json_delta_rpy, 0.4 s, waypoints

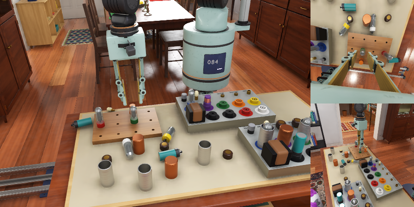R 605 -489 141, -1 2 -100, 0 -100 -2, 44. Base. Camera 1454 -517 617, -85 11 -52, 15 99 -3

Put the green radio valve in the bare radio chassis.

{"arm": {"position": {"x": -0.7, "y": -0.7, "z": -54.9}, "rotation": {"roll": -1.2, "pitch": -0.4, "yaw": 0.0}}}
